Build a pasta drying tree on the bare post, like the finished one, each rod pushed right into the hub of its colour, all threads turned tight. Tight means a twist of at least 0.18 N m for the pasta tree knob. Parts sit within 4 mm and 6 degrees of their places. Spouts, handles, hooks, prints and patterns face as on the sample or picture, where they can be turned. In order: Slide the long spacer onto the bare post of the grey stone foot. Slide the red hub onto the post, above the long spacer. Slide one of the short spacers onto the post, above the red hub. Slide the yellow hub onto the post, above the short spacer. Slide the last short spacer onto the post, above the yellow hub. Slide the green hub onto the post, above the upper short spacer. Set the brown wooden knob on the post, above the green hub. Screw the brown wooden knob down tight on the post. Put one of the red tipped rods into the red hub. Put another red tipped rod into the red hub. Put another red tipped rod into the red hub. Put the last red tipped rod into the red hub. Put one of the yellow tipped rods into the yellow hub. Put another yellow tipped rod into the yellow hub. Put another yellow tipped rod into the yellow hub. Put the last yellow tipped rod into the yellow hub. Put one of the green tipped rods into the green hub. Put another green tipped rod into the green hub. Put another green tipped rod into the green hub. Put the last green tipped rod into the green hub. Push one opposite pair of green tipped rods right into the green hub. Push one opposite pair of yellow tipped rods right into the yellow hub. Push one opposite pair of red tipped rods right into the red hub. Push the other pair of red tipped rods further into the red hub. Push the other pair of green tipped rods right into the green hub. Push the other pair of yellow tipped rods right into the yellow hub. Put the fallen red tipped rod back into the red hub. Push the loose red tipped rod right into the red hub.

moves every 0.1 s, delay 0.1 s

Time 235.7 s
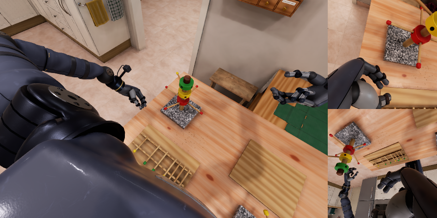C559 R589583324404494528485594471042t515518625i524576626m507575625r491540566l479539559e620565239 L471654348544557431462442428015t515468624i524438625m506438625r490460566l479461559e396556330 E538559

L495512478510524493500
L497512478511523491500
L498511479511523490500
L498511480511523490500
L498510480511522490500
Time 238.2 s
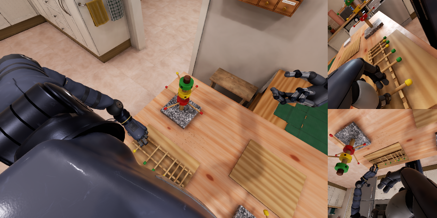C559 R589583324404494528485594471042t515518625i524576626m507575625r491540566l479539559e620565239 L470678311515598488425519564015t515468624i524438625m506438625r490460566l479461559e399573328 E538559

L500507499t500496499i500502499m500502499r500500499
L500510499500499501500t500499500i500502500m500502500r499500500e505507502
L500512499t500497500i500501500m500502500r500500499
L500510500t501494499i499502500m500503499r500500498l500499498
L500506499499500500500t500502500i500499500m500499500r500500501l501500500
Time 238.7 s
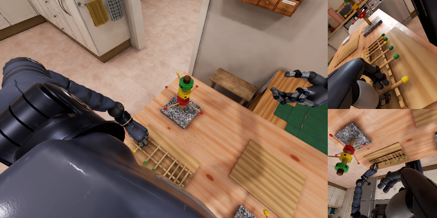C559 R589583324404494528485594471042t515518625i524576626m507575625r491540566l479539559e620565239 L470682311514598488425519563012t515466624i524440625m506440625r490460566l479461559e401576328 E538559

L500503500t500502501i500500501m500499501r500500501l500500501
Lt499504501m500499501
Lt500501500
hold
L500498500
L500492500
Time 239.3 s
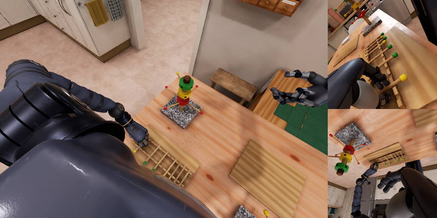C559 R589583324404494528485594471042t515518625i524576626m507575625r491540566l479539559e620565239 L470684311514598487425519563012t515467624i524440626m506440625r490460566l478461560e401578328 E538559

L500487500
L500486500
L500488499
L500493500
L500498500
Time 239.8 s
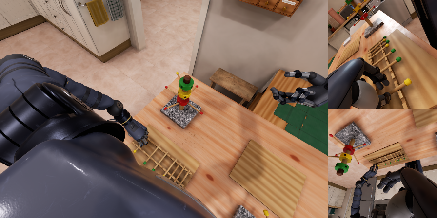C559 R589583324404494528485594471042t515518625i524576626m507575625r491540566l479539559e620565239 L470678311514598487425519563012t515467624i524440626m506440625r490460566l478461560e400573329 E538559

hold
hold
L499496498
L499493498
L500498500
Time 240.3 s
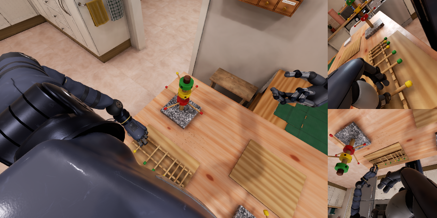C559 R589583324404494528485594471042t515518625i524576626m507575625r491540566l479539559e620565239 L469676310514598487425519563012t515467624i524440626m506440625r490460566l478461560e399572329 E538559

L501505501
L502505501
L501502500499500501500
L500500500
hold
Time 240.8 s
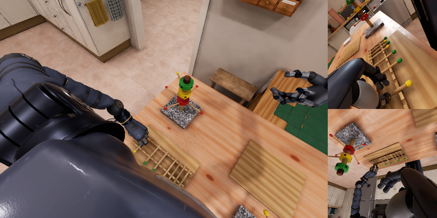C559 R589583324404494528485594471042t515518625i524576626m507575625r491540566l479539559e620565239 L470678310513598486425519563012t515467624i524440626m506440625r490460566l478461560e400573329 E538559

hold
L500502500
L500505500
L500507500501499499500
L499509500
L499509500
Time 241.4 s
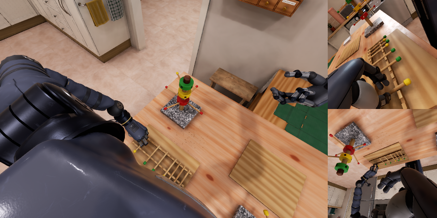C559 R589583324404494528485594471042t515518625i524576626m507575625r491540566l479539559e620565239 L470679310514598487424519562012t515467624i524440626m506440625r490460566l478461560e400574328 E538559

L500508500
L500507500
L500504499
L500502500
hold
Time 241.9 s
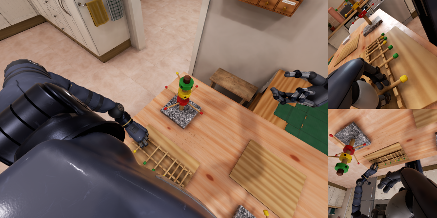C559 R589583324404494528485594471042t515518625i524576626m507575625r491540566l479539559e620565239 L470683310514598487424519562012t515467624i524440626m506440625r490460566l478461560e401578328 E538559

hold
hold
L500500500500501500500t500497501i500507500m500505500
L500500499499501501500
Lt500496500i500508499m500506500
Lt500498500i500503499m500506500
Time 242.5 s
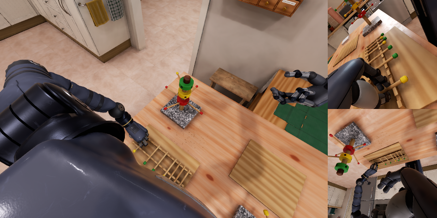C559 R589583324404494528485594471042t515518625i524576626m507575625r491540566l479539559e620565239 L470684310514598487425519563007t515465625i524444626m506443626r490460566l478461560e401578328 E538559

Lt500496499i499504499m500501499
Lt501492497i499505498m500502498r500500499l501500499
L500500501t501487496i498507498m499503497r500500497l501500497
L500499501t501487496i498507497m499505497
L500497500i498508497r500500497l501500497
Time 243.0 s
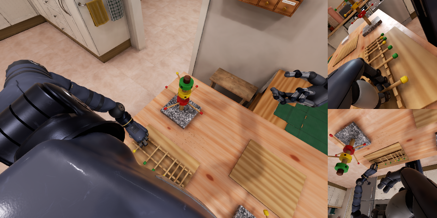C559 R589583324404494528485594471042t515518625i524576626m507575625r491540566l479539559e620565239 L470684310513598486424519563003t515464624i524446626m506445625r490460564l479461558e401578328 E538559

L500494500r500500497l501500497
L500490500
L500488500r500500497l500500498
L500487499r500499497l500500498
L500488500
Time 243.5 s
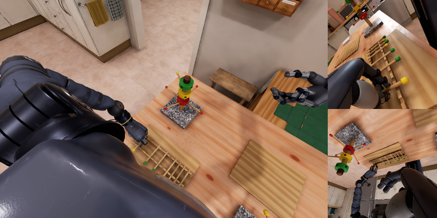C559 R589583324404494528485594471042t515518625i524576626m507575625r491540566l479539559e620565239 L470679310513598486424519563003t515464624i524446626m506445625r490460560l479461554e400575328 E538559

L501491500r500499498l500499498
L500495500
L500498500
Lr499499499l500499499
hold
hold
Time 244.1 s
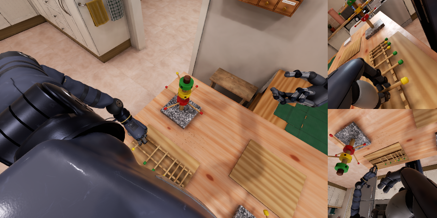C559 R589583324404494528485594471042t515518625i524576626m507575625r491540566l479539559e620565239 L470676310513598486424519563003t515464624i524446626m506445625r490459557l479460552e399571329 E538559

L507490501r500499499l500499499
L515479502
L524475504499496502500
L532475506498492504500
L534478506497490506500
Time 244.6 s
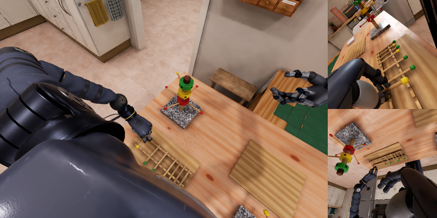C559 R589583324404494528485594471042t515518625i524576626m507575625r491540566l479539559e620565239 L478667312512598486422518559003t515464624i524446626m506445625r490458556l478458551e399569330 E538559

L532481506497488507500
L529483507497488507500e511502510
L528485507497488507500
L529485508497488507500
L529486508497487508500
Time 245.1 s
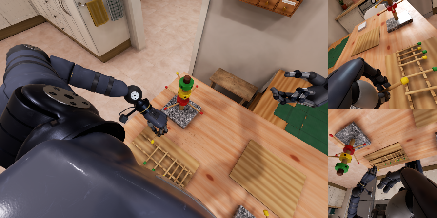C559 R589583324404494528485594471042t515518625i524576626m507575625r491540566l479539559e620565239 L494657315502598483409509541003t515464624i524446626m506445625r490458556l478458551e405571335 E538559

L530486509497486509500
L532486510497485510500
L534486512496483512500
L536486514496481513500
L538486516496480514500
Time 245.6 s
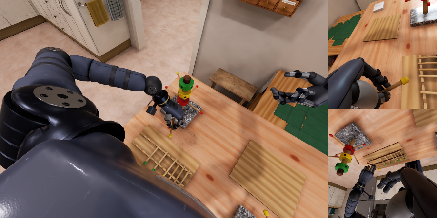C559 R589583324404494528485594471042t515518625i524576626m507575625r491540566l479539559e620565239 L512650321489596475401492513003t515464624i524446626m506445625r490458556l478458551e416577341 E538559

L538487517496479515500
L537488518497478515500
L536489518498478514500
L535490519498478514500
L533491521498477514500
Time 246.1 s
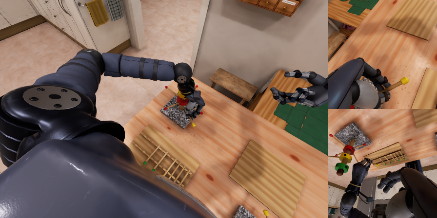C559 R589583324404494528485594471042t515518625i524576626m507575625r491540566l479539559e620565239 L530643329477590464408468479003t515464624i524446626m506445625r490458556l478458551e438584348 E538559

L532492523498477513500e542496507
L530493524498477511500e540495505
L528495526498476510500e537495503
L526497528498476509500
L522499530498476508500
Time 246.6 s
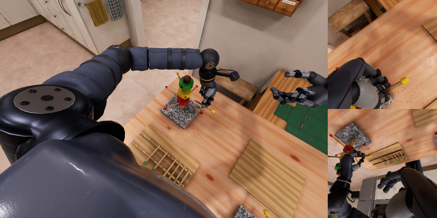C559 R589583324404494528485594471042t515518625i524576626m507575625r491540566l479539559e620565239 L548639343477582447439445443003t515464624i524446626m506445625r490458556l478458551e462582351 E538559

L518501530498475507500
L512503531497475507500
L506505531496475507500
L498507529496475507500
L491507525496476508500t503488496i498508497m500504498r500499500
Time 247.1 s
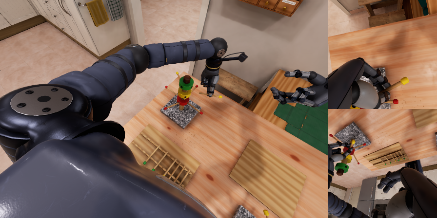C559 R589583324404494528485594471042t515518625i524576626m507575625r491540566l479539559e620565239 L556640358492576435475436428003t515464624i524446626m506445625r490458556l478458551e476581349 E538559

L484506519496479508500
L480505512497483507500
L483504506498490505500
L490501501499496502500
L496500500
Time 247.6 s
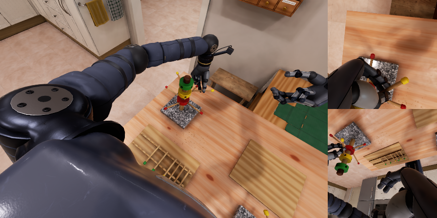C559 R589583324404494528485594471042t515518625i524576626m507575625r491540566l479539559e620565239 L549643367506571430510430429003t515464624i524446626m506445625r490457556l478458550e475581349 E538559

L499500500
hold
hold
L499500499500499499500
L499500499500499498500
L499501499
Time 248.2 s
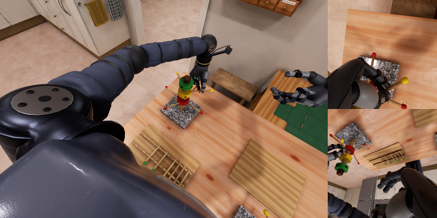C559 R589583324404494528485594471042t515518625i524576626m507575625r491540566l479539559e620565239 L548643367508571430510430430003t515464624i524446626m506445625r490457556l478458550e473581350 E538559

hold
hold
hold
L498499500
L496500500499499500500
L495501500496499500500
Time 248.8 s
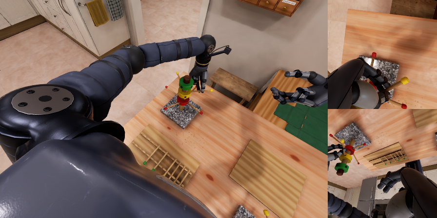C559 R589583324404494528485594471042t515518625i524576626m507575625r491540566l479539559e620565239 L548643367508571430510430430003t515464624i524446626m506445625r490457556l478458550e472582350 E538559

L496501500493500499500
L498501501492500499500
L498501501492500500500
Lt500488496m500504499
hold
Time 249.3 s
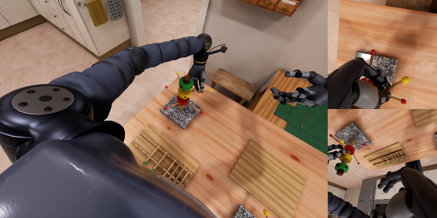C559 R589583324404494528485594471042t515518625i524576626m507575625r491540566l479539559e620565239 L546643367510562422510421439003t516464624i524446626m506445625r490457556l478458550e474582349 E538559

hold
hold
L500500500
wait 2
Lt500491498i499506498m500503499
Lt500497499i500502499m500501499
Lt500501500i500499500m500499500
Lt500502500i500498500m500498500
Lt500503500i500497500m500496500
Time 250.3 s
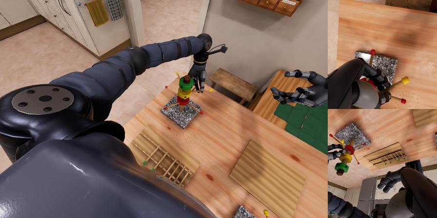C559 R589583324404494528485594471042t515518625i524576626m507575625r491540566l479539559e620565239 L547643367509562422510421439006t516466625i524445626m507444626r490457556l478458550e475582349 E538559

Lt500503500i499496500m500496500
Li499495500r500501501l500500501
Lt500499500r500503503l500502504
Lt499498500r500503504l501503504
Lr500501506l501501503
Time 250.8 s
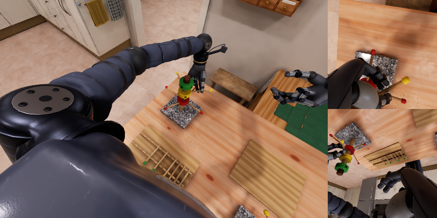C559 R589583324404494528485594471042t515518625i524576626m507575625r491540566l479539559e620565239 L547643367509562422510421439013t516468625i523440626m507440626r490459558l478459553e475582349 E538559

L500499500r500500504l501500502
L500496504r500500503l500500502
L502493508r500500502
L503492509r500500502l500500502
L503491508500501499500r500500502
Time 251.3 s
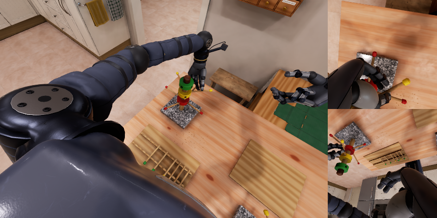C559 R589583324404494528485594471042t515518625i524576626m507575625r491540566l479539559e620565239 L547641369510562422510421439012t515467625i523439626m507440626r490460564l478460556e476581349 E538559

L507485508502506496500r500500502l500500502
L511480506504512493500e507487504
L513481496506517490500
L511485485507520487500l501500501
L507490477508520485500
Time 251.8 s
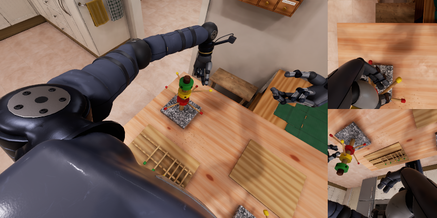C559 R589583324404494528485594471042t515518625i524576626m507575625r491540566l479539559e620565239 L552633370502566425487426434012t515467625i523439626m507440626r490460566l478460559e478577350 E538559

L504493471508520485500
L501497467508520485500
L499500465508520485500
L497502463509520485500
L495503462509520486500
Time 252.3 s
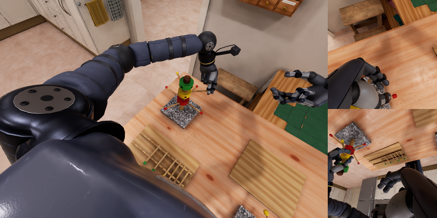C559 R589583324404494528485594471042t515518625i524576626m507575625r491540566l479539559e620565239 L553632353495578438443447438012t515467625i523439626m507440626r490460566l479460559e463582351 E538559

L492504460508521486500e474506497
L490506460509521487500
L488508461509521488500
L486510461508522488500
L484512462508523489500
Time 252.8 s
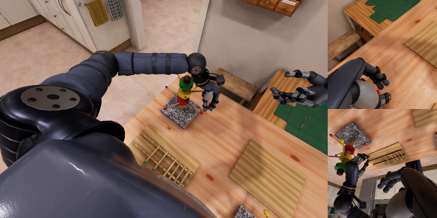C559 R589583324404494528485594471042t515518625i524576626m507575625r491540566l479539559e620565239 L548635332494589455412474461012t515467625i523439626m507440626r490460566l479460559e449586349 E538559

L483513462508523489500
L481514463508523490500
L479516464508523490500
L477518463507523490500
L475519463507523490500
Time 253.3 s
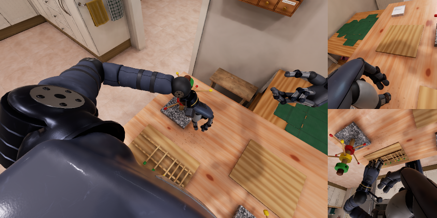C559 R589583324404494528485594471042t515518625i524576626m507575625r491540566l479539559e620565239 L537643313497596472400497501012t515467625i523439626m507440626r490460566l479460559e437590344 E538559

L473521464507523490500
L471523464506523490500
L468526464506523490500e482498493
L466530465507523489500e484498493
L465534467506521489500
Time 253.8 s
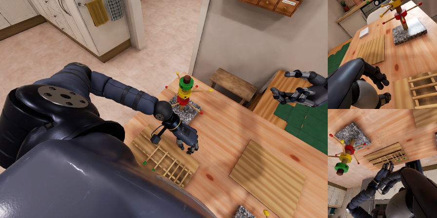C559 R589583324404494528485594471042t515518625i524576626m507575625r491540566l479539559e620565239 L521656293507599484412513545012t515467625i523439626m507440626r490460566l479460559e427591340 E538559

L465536470504517491500
L472535477503509495500
L480532485501503499500
L489523492
L496514498500500500500
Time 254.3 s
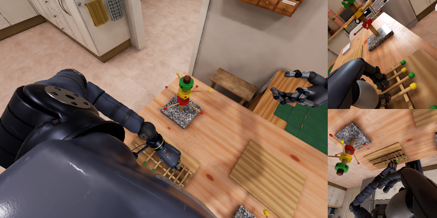C558 R589583324404494528485594471042t515518625i524576626m507575625r491540566l479539559e620565239 L507675281514598488424519562012t515467625i523439626m507440626r490460566l479460559e421593335 E538559

hold
hold
hold
L500502500
L501505500
L501508500
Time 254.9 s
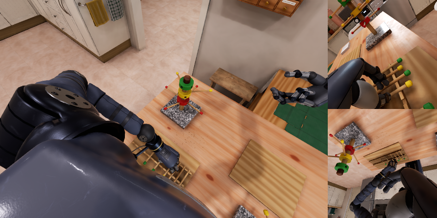C558 R589583324404494528485594471042t515518625i524576626m507575625r491540566l479539559e620565239 L506677281515598488424519562012t515467625i523439626m507440626r490460566l479460559e422594334 E538559

L500509500
L500510501
L500509500
L500507500
L500504500
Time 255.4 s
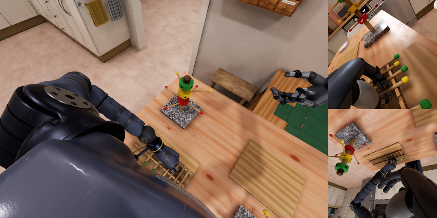C559 R589583324404494528485594471042t515518625i524576626m507575625r491540566l479539559e620565239 L506682281515598488424519562012t515467625i523439626m507440626r490460566l479460559e424596334 E538559

L500502500
hold
hold
L499500500t500494500i500506500m500505500
L499500500500501500500m500506500
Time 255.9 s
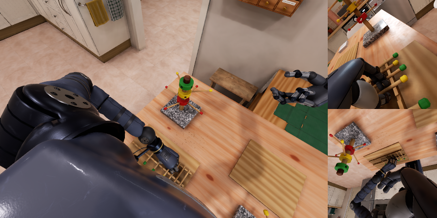C559 R589583324404494528485594471042t515518625i524576626m507575625r491540566l479539559e620565239 L506684281515598488424519562012t515467625i523440626m507440626r490460566l479460559e425596334 E538559

Lt500493499i500507499m500506499
Lt500497499i500503499m500502499
L500501500t501492497i499504498m499503498r500500499
Lt501487496i499506498m499504498r500500497l500500497
Lt501486496m499505498
